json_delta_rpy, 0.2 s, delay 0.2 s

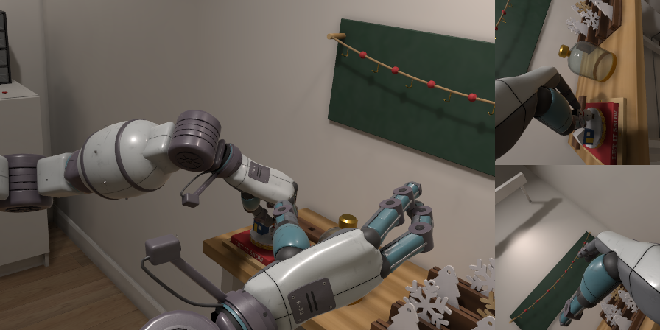R 741 -206 317, 65 75 12, 70 -65 30, 119, tips 21 -14 152, 30 130 154, 6 130 155. L 882 187 89, 42 38 -82, -80 58 -15, 3, tips 21 -43 153, 24 -76 155, 9 -56 79. Camera 409 -632 557, 41 84 -35, 91 -41 8

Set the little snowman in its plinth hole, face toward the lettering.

{"left": {"position": {"x": 0.0, "y": -0.2, "z": -7.1}, "grip": 0.01, "thumb": {"thumb_x": -1.0, "thumb_y": 9.7, "thumb_z": 2.6}, "index": {"index_x": -1.0, "index_y": -7.9, "index_z": 2.4}}}
